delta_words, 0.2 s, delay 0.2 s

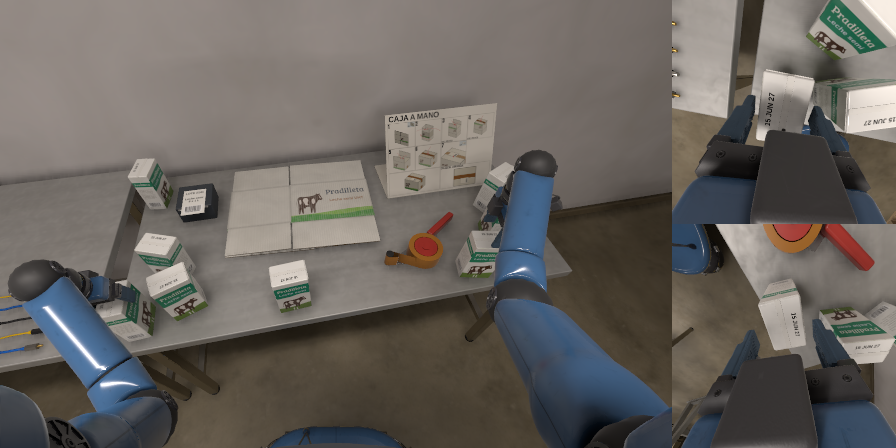R 427 676 513, 0 100 0, 6 0 100, 78. L -550 718 331, -7 96 27, 97 0 24, 78. Base. Head 0 52. Camera 880, 0 78 62, 100 0 0

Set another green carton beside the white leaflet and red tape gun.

R left 87 down 3 away 1 tipaway 2 cw 25 tipleft 1 L up 47 B500500500
